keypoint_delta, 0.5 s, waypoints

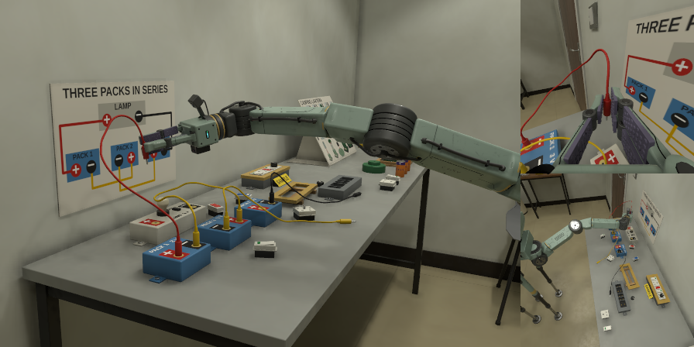R -237 169 1050, -82 19 -54, -56 -2 83, 12. Base. Camera 388, 0 21 98, 100 -2 0

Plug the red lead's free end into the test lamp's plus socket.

R499498500493500509505500490 B500500500
